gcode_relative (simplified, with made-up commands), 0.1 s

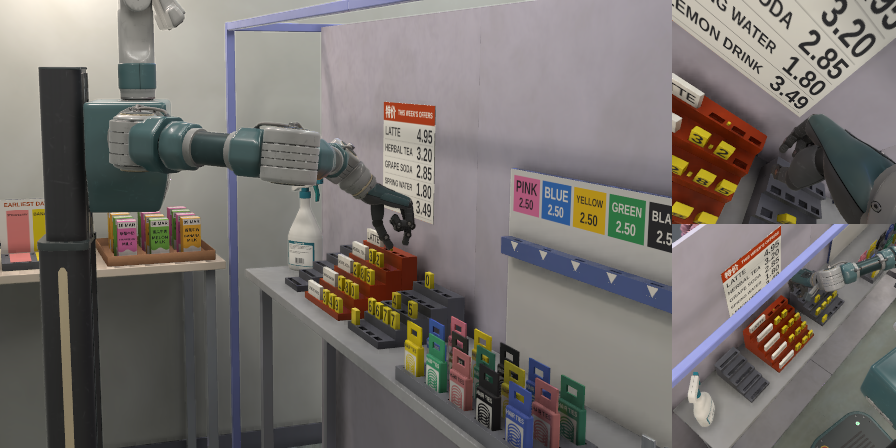R 580 -36 167, 18 3 -98, 96 19 18, 9, tips 15 29 125, 15 64 126, 6 43 74, -10 40 66, -21 39 59. Base. Camera 219 -1996 519, 12 98 -16, 99 -12 0

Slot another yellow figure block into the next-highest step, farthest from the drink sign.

G91 G1 X9.0 Y-19.3 Z-5.7 A-0.1 B-0.2 C0.4 S9.4
